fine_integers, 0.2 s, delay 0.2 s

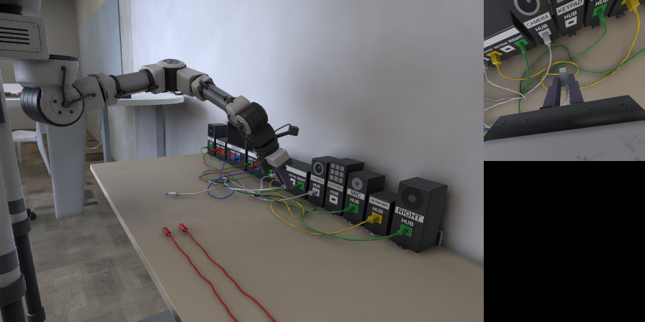R 781 -246 101, 54 -6 -84, -13 -99 -1, 16. Base. Camera 215 -871 380, 53 81 -25, 84 -54 4
78135,-24568,10084,29771,-1924,8801,1572,0,0,0

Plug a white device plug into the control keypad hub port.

85999,-29848,6880,30202,84,9061,0,21,1,0
